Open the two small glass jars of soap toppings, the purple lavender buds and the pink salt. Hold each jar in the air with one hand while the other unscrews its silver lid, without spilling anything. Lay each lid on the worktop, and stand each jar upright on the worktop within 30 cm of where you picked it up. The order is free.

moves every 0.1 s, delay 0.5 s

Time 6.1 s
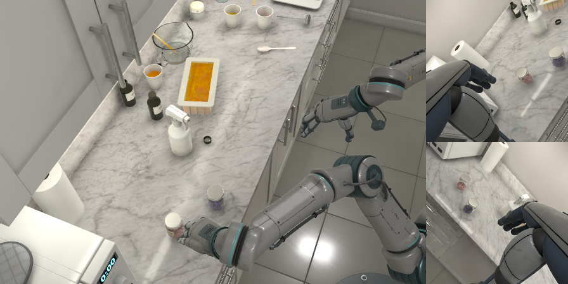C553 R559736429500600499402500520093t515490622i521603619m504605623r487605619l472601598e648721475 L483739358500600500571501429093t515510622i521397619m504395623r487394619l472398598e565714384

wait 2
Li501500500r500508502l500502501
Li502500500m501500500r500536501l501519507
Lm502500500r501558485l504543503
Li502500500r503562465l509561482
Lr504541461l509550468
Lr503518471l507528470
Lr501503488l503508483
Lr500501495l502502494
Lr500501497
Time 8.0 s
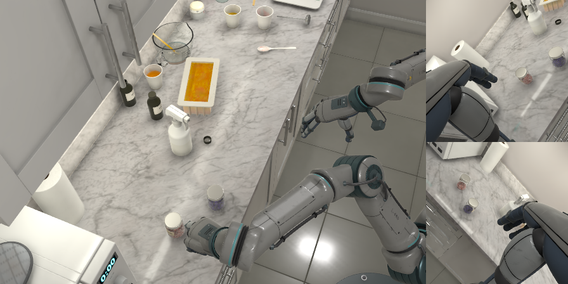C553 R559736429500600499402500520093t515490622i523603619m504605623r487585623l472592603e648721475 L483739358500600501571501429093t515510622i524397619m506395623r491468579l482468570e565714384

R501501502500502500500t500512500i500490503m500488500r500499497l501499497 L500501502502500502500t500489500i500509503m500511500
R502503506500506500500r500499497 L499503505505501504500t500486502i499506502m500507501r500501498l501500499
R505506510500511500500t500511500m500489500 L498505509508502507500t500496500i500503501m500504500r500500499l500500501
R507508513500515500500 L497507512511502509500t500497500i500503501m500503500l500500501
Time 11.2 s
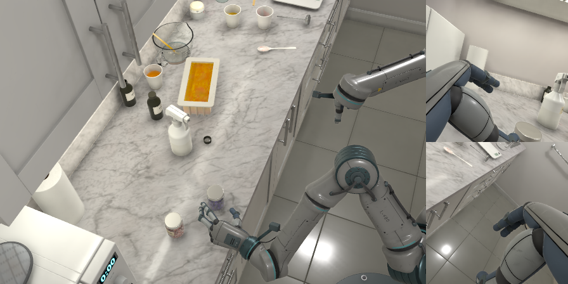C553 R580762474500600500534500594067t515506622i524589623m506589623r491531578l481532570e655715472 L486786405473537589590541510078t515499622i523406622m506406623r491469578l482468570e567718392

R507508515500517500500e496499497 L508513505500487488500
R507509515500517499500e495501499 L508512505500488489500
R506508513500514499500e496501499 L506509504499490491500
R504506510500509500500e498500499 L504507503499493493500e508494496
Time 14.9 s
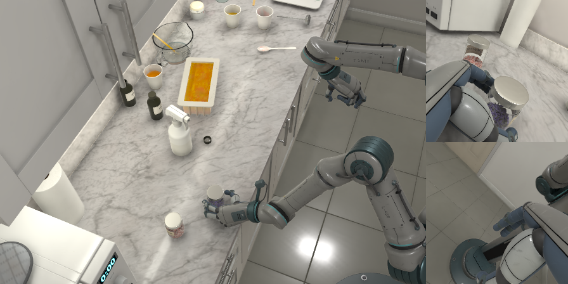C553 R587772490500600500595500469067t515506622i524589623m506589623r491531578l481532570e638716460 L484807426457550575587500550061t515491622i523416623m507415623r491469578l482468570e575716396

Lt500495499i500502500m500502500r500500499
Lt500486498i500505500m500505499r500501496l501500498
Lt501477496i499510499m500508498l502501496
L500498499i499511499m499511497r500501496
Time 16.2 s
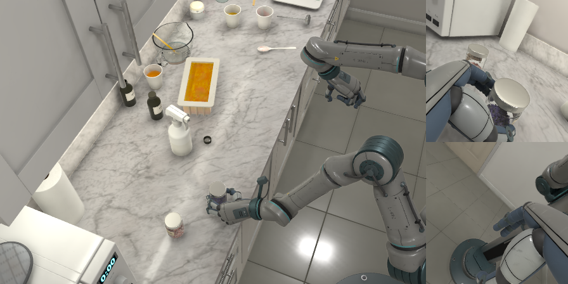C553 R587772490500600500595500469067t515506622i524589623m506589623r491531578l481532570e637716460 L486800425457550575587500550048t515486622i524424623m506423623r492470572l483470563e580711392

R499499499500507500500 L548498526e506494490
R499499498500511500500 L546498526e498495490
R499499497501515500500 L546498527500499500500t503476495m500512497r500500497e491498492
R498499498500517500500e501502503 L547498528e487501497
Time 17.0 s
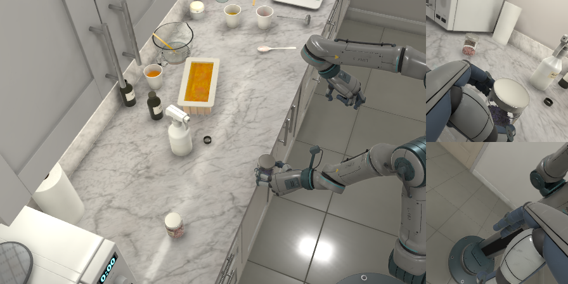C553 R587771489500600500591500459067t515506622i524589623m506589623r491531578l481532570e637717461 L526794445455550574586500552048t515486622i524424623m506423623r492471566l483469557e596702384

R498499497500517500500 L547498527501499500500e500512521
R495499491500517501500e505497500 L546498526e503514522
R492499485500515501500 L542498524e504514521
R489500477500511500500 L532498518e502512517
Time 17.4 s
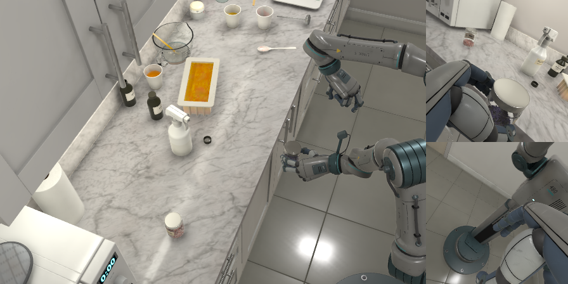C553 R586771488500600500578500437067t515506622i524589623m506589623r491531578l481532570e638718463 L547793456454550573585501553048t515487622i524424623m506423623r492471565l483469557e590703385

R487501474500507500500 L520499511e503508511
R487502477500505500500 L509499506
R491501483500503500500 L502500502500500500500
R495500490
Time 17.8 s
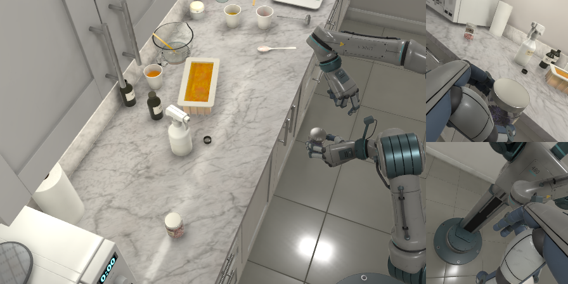C553 R585771486500600500559500419067t515506622i524589623m506589623r491531578l481532570e641718465 L567793467453550572584500555048t515487622i524424623m506423623r492471565l483469557e590708394

hold
hold
hold
R500508499
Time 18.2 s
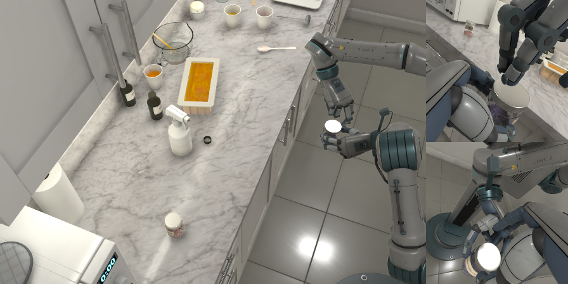C553 R579771476500600500548500412067t515506622i524589623m506589623r491531578l481532570e640716462 L578792472453550573584500555048t515487622i524424623m506423623r492471565l483469557e591712399

R500516498
R500519498
R500518499
R500516500
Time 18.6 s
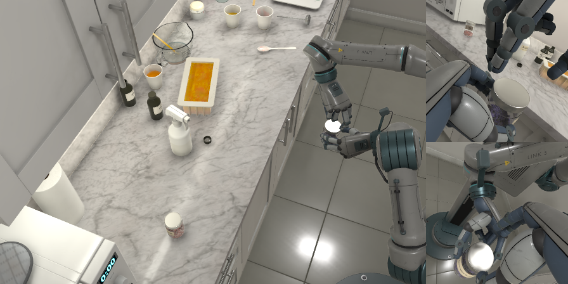C553 R578771473500600500547500412067t515506622i524589623m506589623r491531578l481532570e639715461 L578792473453550572584500555048t515487622i524424623m506423623r492471565l483469557e591712399

R500512500
R500507499
hold
hold
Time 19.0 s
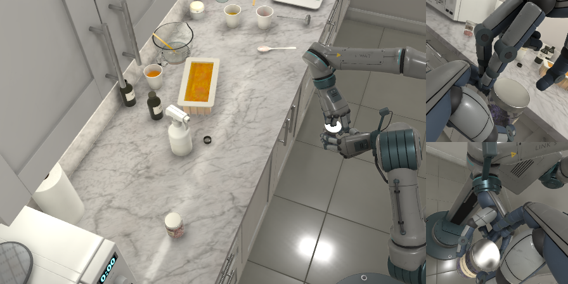C553 R578778473500600500547500412067t515506622i524589623m506589623r491531578l481532570e639716461 L577792473453550573584500555048t515487622i524424623m506423623r492471565l483469557e591712399

hold
Rt500504500i500492500m500495500 Lt503472492i498514498m500514496
Lt505462487i498519497m499519494
Ri500493500m500495500 Lt505461487i498520497m499520494
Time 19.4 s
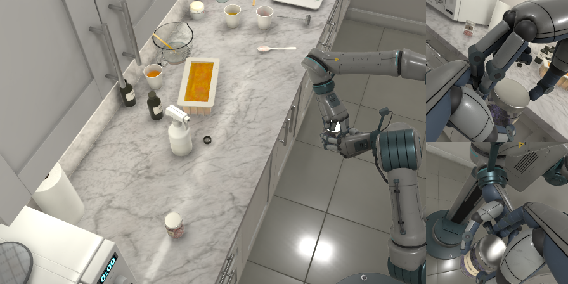C553 R578782473500600500547500412067t515506622i524589623m506589623r491531578l481532570e638717462 L577792473453550573584500555048t515487622i524424623m506423623r492471565l483469557e591712399

Rt500503500i500493500m500495500 Li498521496
Ri500493500m500495500
Rt500503500i500494500m500495500
Rt500499500i500495500m500495500 Lt503461486
Ri500499500m500495500
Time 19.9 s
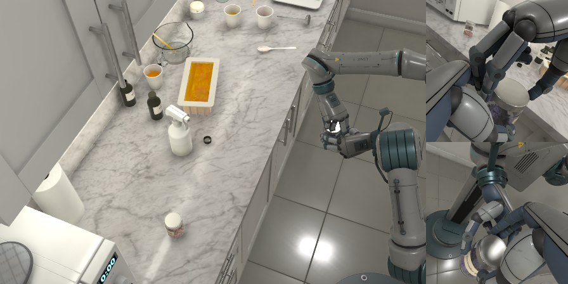C553 R578782473500600500547500412059t515509622i524582623m506585623r491531578l481532570e638717462 L578792473453550573584500555047t516485622i524424623m506423623r492471565l483469557e591712399

Ri500501500m500496500
Rm500496500
Rm500498500
Rt500514499i499493500m500494499r500500498l501500499
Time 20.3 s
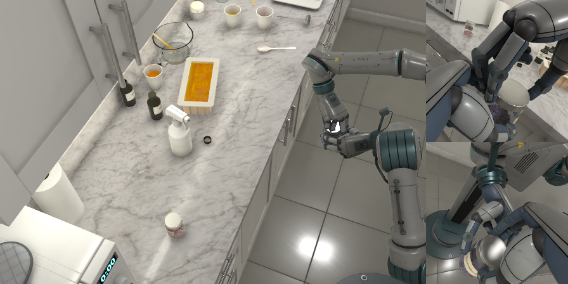C553 R578782473500600500547500412051t515511622i524576623m506579623r491531578l481532570e638717462 L578792473453550573584500555047t516486623i523424623m506424623r492471565l483469557e591712399

Rt502528495i498486498m500487496r500499496l502500497
Rt503538489i498481496m500481493l502499496 Lt502461486
Rt503536489r500499496l502499496
R501500500500495500500t503538487i498479495m499478492r500499496l502499496 L500499500500502500500
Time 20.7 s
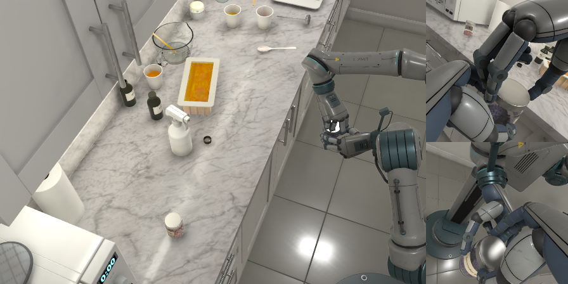C553 R578782472500600500547500412051t515510622i524576623m506575623r491531578l481532570e638717462 L577792473453550573584500555047t516486623i523424623m506424623r492471565l483469557e591712399

R501500500500489500500r500499496l501499496 L500500500500505500500
R500500500500481500500r500499496l501499496 L499500500500508500500
R500500500500474500500t499538487m501480493r500499496l501500496 L498500499500510500500
R500500500500468500500t496537487i498478495r500499496e488503489 L497500499501512500500
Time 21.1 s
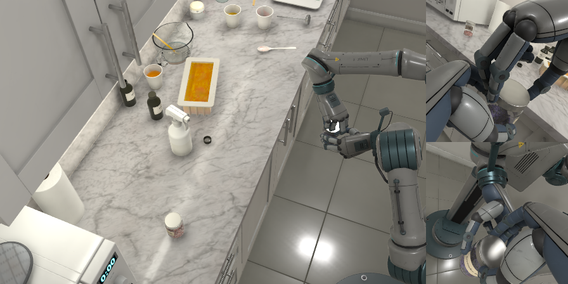C553 R578782473500600500547500412045t516514622i524574623m506574623r492530575l483531567e638717462 L578792472453550573584500555047t516486623i523424623m505424623r492471565l483469557e591712399

R501500501500463499500r500499496l501500498 L497500499501514499500
R501500501500461499500t496538487r500499496l500500498 L498500499500516499500
R501500500500461500500 L498500499500516500500
R501500500500461500500 L498500500500515500500
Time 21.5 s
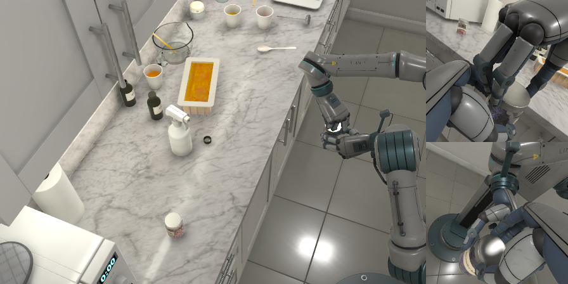C553 R578782473500600500565500424044t521514623i523574623m504572622r492529571l483530562e637718462 L578792473459550576588501547047t516486623i523425623m505424623r492471565l483469557e590711398

R501499501500461499500i498479496m499478492r500500497l500501499e504489484 L498500501500515500500
R500499501500461499500 L498500501500516500500
R499500500500461500500 L498501500500515500500
R500500500499462500500 L498501500500515500500
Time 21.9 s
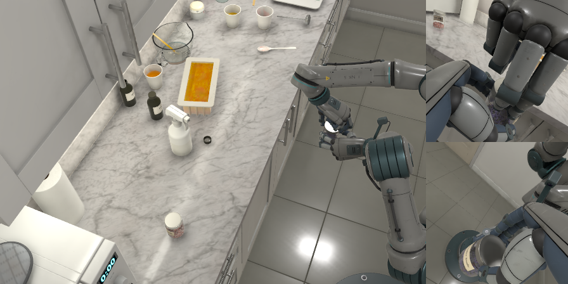C553 R578782473500600500595500470045t515514623i524574623m506574623r492528567l484530558e632718457 L577792473477550583596500527047t515486623i523425623m505424623r492471565l483469557e583709392

R500499501499461500500 L499500501500515500500
R499499500500461500500t502537487r500501498 L499500501500515500500
R499500500500462500500e525486504 L499501501500515500500
R499500500499462501500 L498501501500515500500
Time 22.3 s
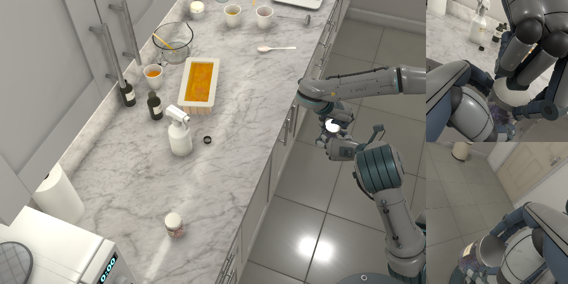C553 R578782474500600500596500528045t514514623i525574623m506574623r492528565l483531556e634714451 L577792473496550587600500504047t515486623i523425623m505424623r492471565l483469557e576708385

R499499499499461501500 L498500501500515500500
R499499500499461500500 L499500502500515500500t502461486
R499500500499461500500 L499500502500515499500
R499501500499462501500t504537487 L499501501500515499500
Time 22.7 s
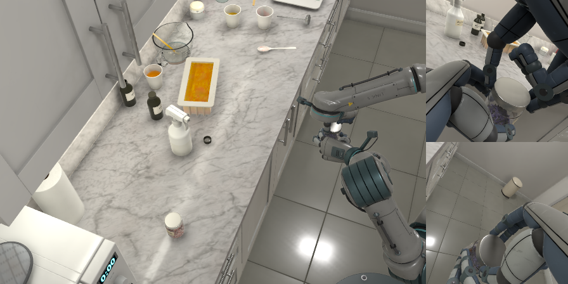C553 R578782474501600501564499577045t514514623i525574623m506574623r492528564l483531556e643708451 L577792473516550585598500481047t515486623i523425623m505424623r492471565l483469557e568709377

R499500500499462501500 L499502501500515500500
R499500500499462500500 L499503501500515500500
R499500500500463500500 L499504501500515500500
R499501499500467500500 L499505501500513500500
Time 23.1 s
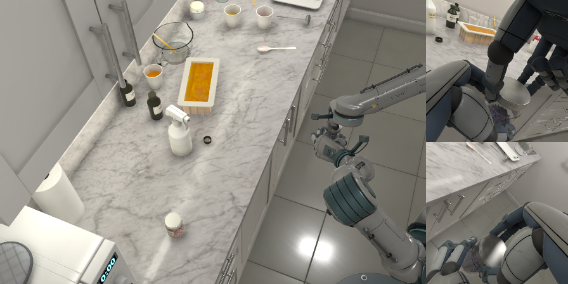C553 R578782474501600500509500600045t513514623i525574623m506574623r492529564l483531556e655704456 L577793474535550579591500459047t515486623i523425623m505423623r492471565l483469557e559712370

R500501499499471500500 L498504501501511500500
R500500500499479500500t505537487i497478495 L499502501501508500500
R500500500500486501500 L499502500500506500500
R500500500500493501500t504534489i497480496m500480493 Lt505461486
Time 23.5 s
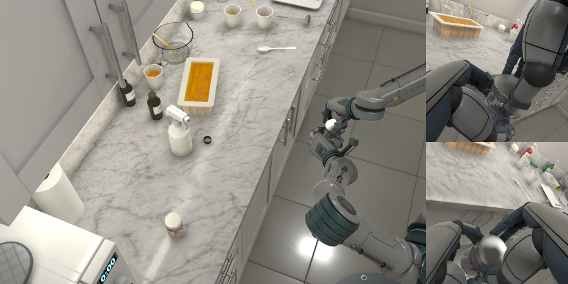C553 R577782474500600500453500588045t514514623i525574623m506574623r492529564l483531556e670707467 L578794474553550569579500439047t513486622i523425623m505423623r492471565l483469557e549720362

Rt502527493i497484497m500484495
hold
hold
hold
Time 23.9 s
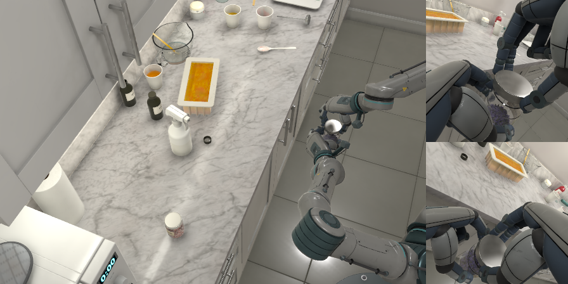C553 R577782474500600500422500563045t515514623i525574623m506574623r492529564l483531556e679713476 L578796474563550560569500428047t513486622i523425623m505423623r492471565l483469557e542729358

hold
R497493504500501500500t500524494i499486498m500486496 Lt505465488i498518497m501518494
R492487510500502500500t500522495i499487498m501487496 L498500500t504468490i498516497m501516495
R482490522500505500500t500520495i499488498m501488496 L489500500500497500500t504471492i499515498m500515496
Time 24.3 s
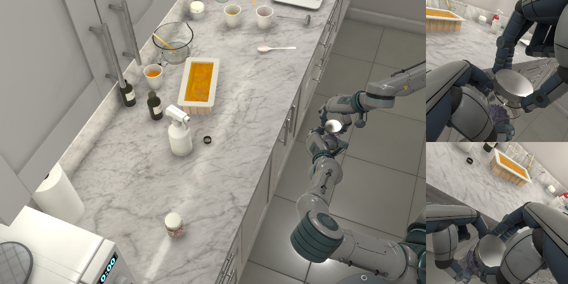C553 R577782474500600500420500560045t516514623i523574623m506574623r492529564l483531556e681714477 L578796474563550559568500427047t514486623i523425623m505423623r492471565l483469557e541730357

R472496534500508499500t500519496 L478500500500493500500t503472492i499514498m500514496
R468500539500510499500 L467501500500489500500t503473492
R467502540500510500500t500521495 L460501500500487500500t502474493i498513498m500513496
R467502541501510501500t500523494i498487498m499487496 L458500500500486500500t502475493
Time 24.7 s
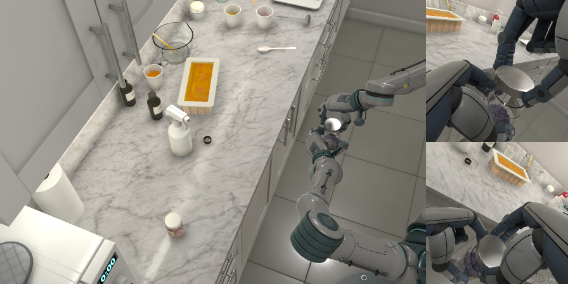C553 R576780475500600500421500561046t516514623i524574623m506574623r492529564l483531556e681714477 L577796474563550559568500427047t514486623i523424623m506423623r492471565l483469557e541730357

R468504540501510501500t500524494 L458501500500486500500t502476494
R469512538501509501500e462515498 L458501500500486500500
R471523536501508500500t501523494e463520499 L457501501500486500500t502477494
R473530534501507500500e465525501 L457501501500486500500m499512497
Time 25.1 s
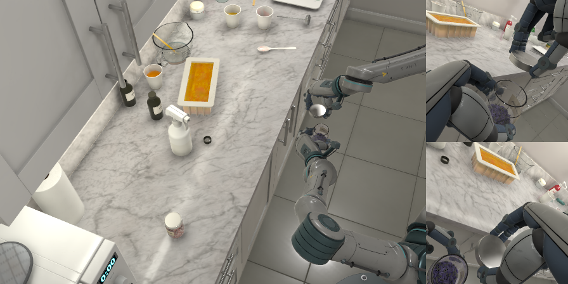C553 R564778490501600499429501571046t516513623i524574623m507574623r492529564l483531556e670715477 L566796474556550567577500436047t515486622i524424623m507423623r492471565l483469557e542729356

R475535531501506501500 L458501501499486501500i499512498
R476537530501505501500 L458501501499486501500
R478536528500505501500 L458501501500486500500
R482535522501504501500 L458501500500486500500
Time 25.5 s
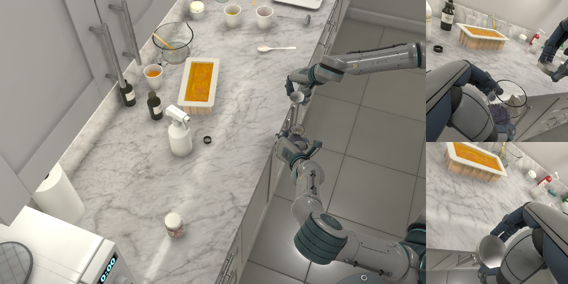C553 R551782507500600500440501580046t515513623i524574623m506574623r492529564l483531556e654720477 L547796475541549577588500453048t515486622i523424623m507423623r492471565l483469557e543728355

R487531515501503501500 L459501500500486500500
R494525508 L459502500500486500500
R499518502 L463504501500488501500
R500513500 L474510501500491501500
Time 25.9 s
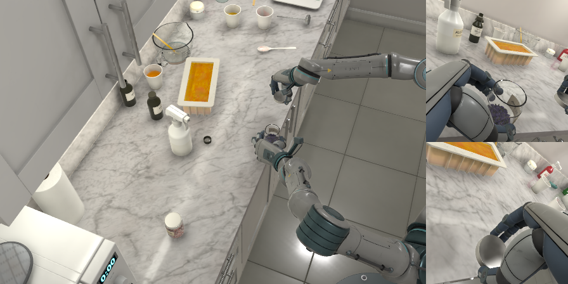C553 R540797521501600499447501585046t515513623i524574623m506574623r492529564l483531556e639733478 L527797476524550583596500473048t515486622i523424623m506423623r492471565l483469557e544726359

R500509500 L486517500500494500500
R500505500 L494518499
L499515500
L500511500
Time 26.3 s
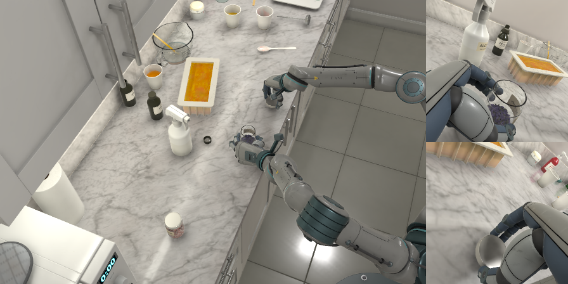C553 R535809527500600500450500587046t515513623i524574623m506574623r492529564l483531556e630746477 L508798477506550586600500493048t515486622i523424623m506423623r492471565l483469557e545726365

L500508500
hold
Lt500477494i499513499
hold
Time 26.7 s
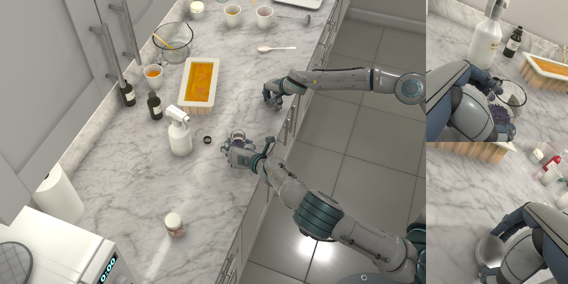C553 R535813527500600500450500587046t515513623i524574623m506574623r492529564l483531556e630748478 L502804477500550587600500500048t515486622i523424623m506423623r492471565l483469557e544729370

hold
Rt500522494i499487498
hold
L500501500
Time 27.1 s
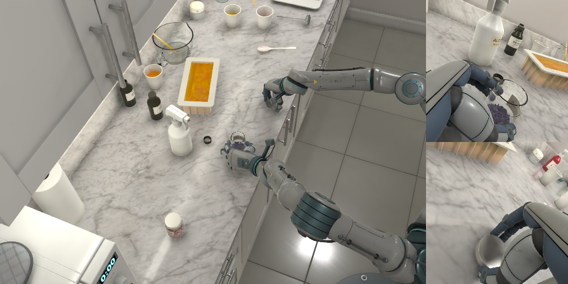C553 R536813527500600500450500587046t516513623i524574623m506574623r492529564l483531556e630748478 L502807477500550587600500500048t516486622i524424623m506423623r492471565l483469557e543732371

hold
hold
R500502500
R500503500
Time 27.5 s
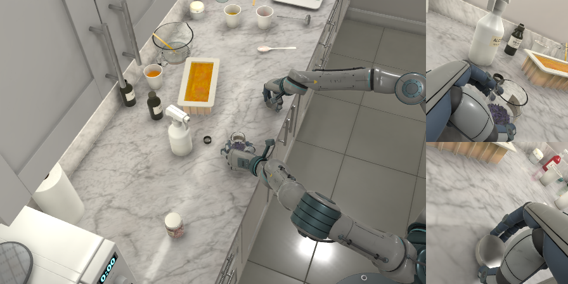C553 R536813527500600500450500587046t516513623i524574623m506574623r492529564l483531556e630748478 L502807477500550587600500500048t516486622i524423623m506423623r492471565l483469557e543732371

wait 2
R499502501t500511498i499493499m500493498 Lt499488498i499507499m500506499r500500499
R499501500t500499500i500499500m500499500r500500501 Lt499500500i500499500m500499500r500501500
R500500500t500498500i500502500m500502500r500500501 Lt500502500i500498500m500498500r499500500
Rt500496500i500504500m500504500r500500499 Lt500504500i500496500m500496500r500500499
Rt500491500i500512500m500512500r500500503l500500502 Lt500509500i500489500m500490500r500499503l500500502
Rt500489499i499514500m500515500r500499505l500499506 L500500499t499515499i500484499m500484500r500500505l500501506
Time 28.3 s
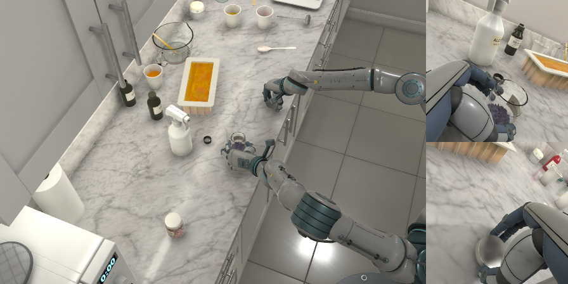C553 R536813526500600500450500587046t515514622i524574623m506574623r492529564l483531556e630748478 L502807477500550587600500500048t516486622i524423623m506423623r492471565l483469557e543732371

R499494500t500490499i499510500m500510500r499502509l499500507 L500498493t499510499i500487499m500488500r499498508l499500507
R500487500t499496499r499502507l499501510 L500496484t499504499i500494499l499499510
R500478500t499504500r499501504 L500494477r500499503
R500473499i500499500r500501505l500502506 L500490474r500499503l500499506
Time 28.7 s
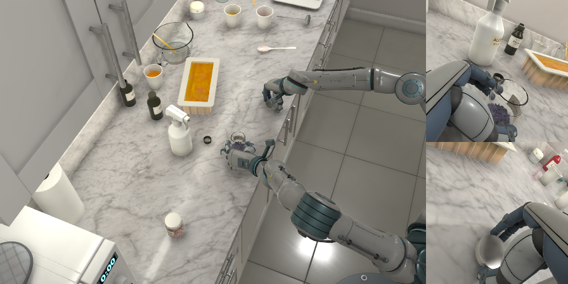C553 R536813527500600500450500587052t516511623i524578623m506578623r492529565l483531557e630747478 L502807477500550587600500500054t516489622i524420623m506419623r492472565l483469557e543732371

R500472500t500505500r500501503l501501504 L501485474t500499500r500499503
R500475500l501501502 L501481476r500499503l501499502
R500482500r500501501l500500502 L501483484l501499502
R500488500 L501488490
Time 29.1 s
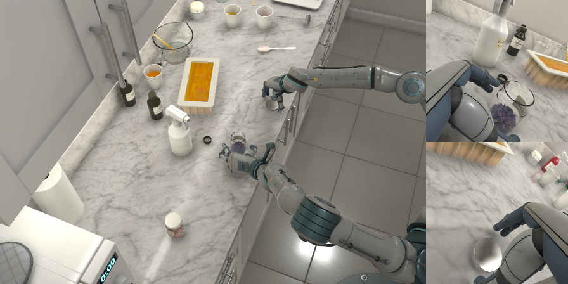C553 R536809527500600500450500587074t515500622i523590623m506590623r492530573l482531565e630746477 L502806472500550587600500500079t515500622i524406622m506406623r491470573l482469566e543731367

R500495501 L500495495
R499498501
R499500500
hold
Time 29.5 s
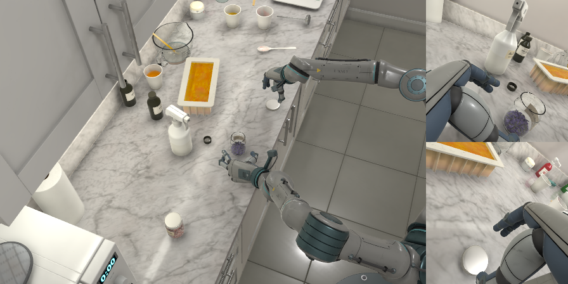C553 R535797526500600500450500587068t515506622i523589623m506590623r492531577l482532570e631742476 L502799461500550587600500500078t515499622i524406622m506406623r492469577l482468570e544726355

R501500499500501500500 L500500499
R505498497500504500500 L498499489500498500500
R510495493500507500500 L495498477500494500500
R517492488500511500500 L492496464500491500500
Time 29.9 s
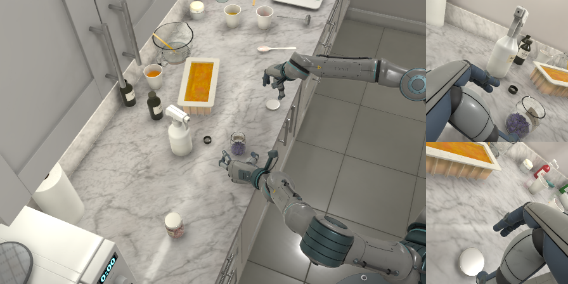C553 R535795527500600500450500587068t515506622i523589623m506590623r492532578l481532571e631741476 L502797459500550587600500500078t515499622i524406622m506406623r492469578l482468570e545724351

R522490485500515500500 L491496455500489500500
R524489484500517499500 L489497450500487500500
R525489483500517499500 L488497449500487500500
R525489483500517499500e509476487 L487497450500487500500
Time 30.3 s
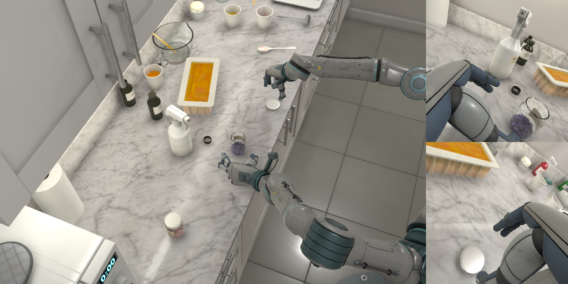C553 R537795526500600500454500589068t515506622i523589623m506590623r492532578l481532571e631740476 L501797456498550587600500503078t515499622i524406622m506406623r492469578l482468570e545724350

R525489483500518500500 L486497449500486500500
R525489483500518500500 L484497450500485500500e520483494
R524489483500517499500 L481498452500485500500e523471517
R524490483499517499500 L477497454499484500500e521473525
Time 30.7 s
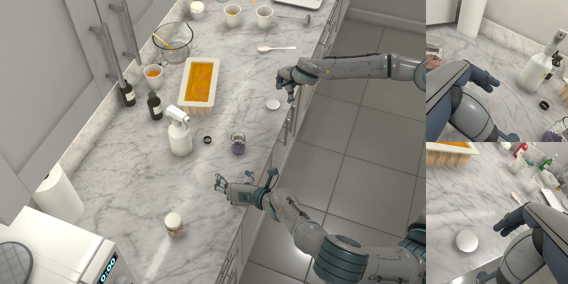C553 R546790519500600500474500597068t515506622i523589623m506590623r492532578l481532571e637730474 L496796436483550585598500520078t515499622i524406622m506406623r492469578l482468570e550721339

R524490483499517499500 L475498456499483500500e515482522
R524489483500518499500 L473500458500482500500e509487527
R524489482500518499500 L471502461500483500500e504489535
R524489482499518499500 L472507473499486500500e494498532
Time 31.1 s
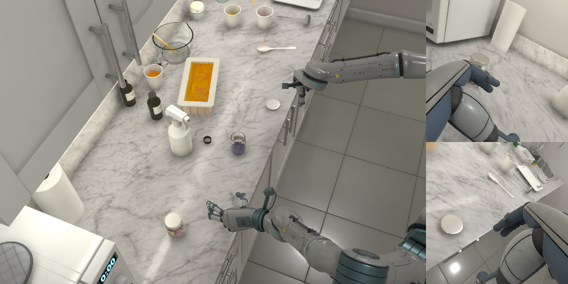C553 R557785511499600501500499600068t515506622i523589623m506590623r492532578l481532571e641720469 L489794414466549580592500540078t515499622i524406622m506406623r492469578l482468570e557717330

R524490484499517499500 L474513488499490500500e485508522
R524490483500517499500 L480515499500494500500e482512516
R523489483500517499500 L487514505
R522489483499516500500 L495508505
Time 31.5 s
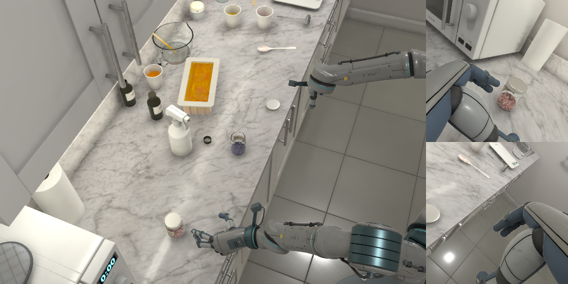C553 R568781504499600501527500596068t515506622i523589623m506590623r492532578l481532571e645714464 L477794394447549569579500561078t515499622i524406622m506406623r492469578l482468570e564708340

R521491485499515500500
R516493489500511499500
R510496493500507499500
R504498496
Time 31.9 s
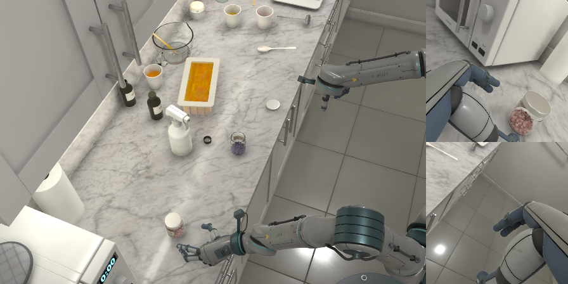C553 R578776496500600501551500586068t515506622i523589623m506590623r492532578l481532571e649708459 L466799390439550561571500571078t515499622i524406622m506406623r492469578l482468570e559710350

R501500499499501500500
R500500500
hold
R500500500500501500500 L499501501
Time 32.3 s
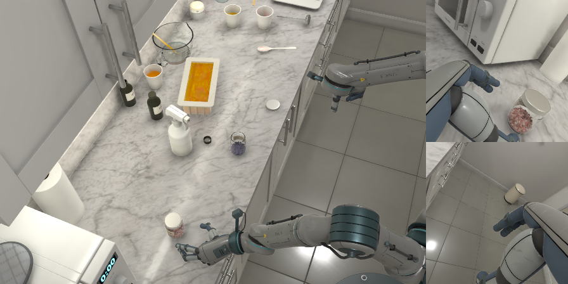C553 R586773490500600501567500575068t515506622i523589623m506590623r492532578l481532571e652705455 L466800391439550561571500571078t515499622i524406622m506406623r492469578l482468570e557712352

R500500500500506500500 L493505505
R499500500500511499500 L487510510
R499500501500519499500 L483512515
R499501501500527500500 L481511517
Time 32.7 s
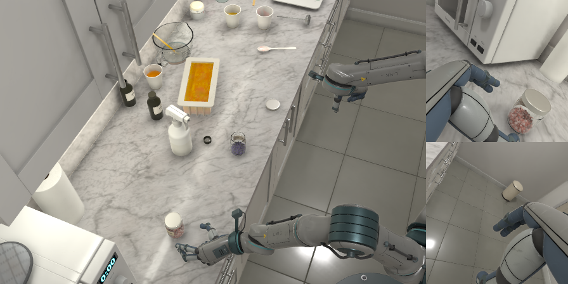C553 R587772490500600500568500573068t515506622i523589623m506590623r492532578l481532571e653704454 L466800391439550561571500571078t515499622i524406622m506406623r492469578l482468570e557711352

R500500500500534500500 L482509516
R500500500500538500500 L485506514
R500500500501535500500 L487503513
R500501500500530500500 L490502510
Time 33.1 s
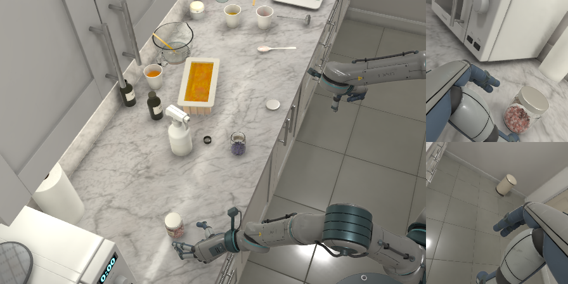C553 R587772490500600500577500564068t515506622i523589623m506590623r492532578l481532571e651705454 L462803394439550561570500571078t515499622i524406622m506406623r492469578l482468570e554714354

R500501500500523500500 L495501506
R500500500500516500500
hold
R501500500500502500500
